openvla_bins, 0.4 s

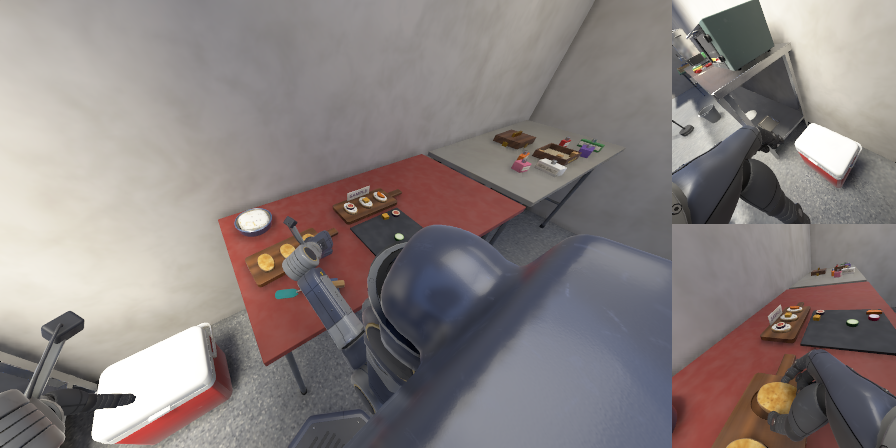R -85 58 774, -42 11 90, 81 -39 43, 27, tips 15 18 124, 15 74 125, 6 45 62, -10 43 56, -22 42 51. L -394 284 354, -1 52 86, 100 -6 5, 96, tips 15 12 123, 21 -106 124, 4 -106 125, -13 -107 122, -28 -104 102. Base. Head -51 43. Camera 623, 0 -73 -68

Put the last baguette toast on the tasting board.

120 129 146 128 128 128 33 127 124 129 128 132 129 128 128 128 128 128 128 128 128 128 128 128 128 128 128 128 255 128 128 128 128 128 128 128 128 128 128 128 128 128 128 128 128 128 128 128 128
